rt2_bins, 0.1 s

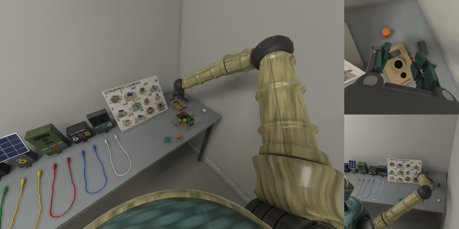R 949 -279 88, 57 -14 -81, -24 -97 0, 62. Base. Head -14 42. Camera 132 -21 652, 72 -18 -67, -24 -97 0

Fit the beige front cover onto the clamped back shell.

0 128 128 126 128 128 128 115 128 128 128 128 128
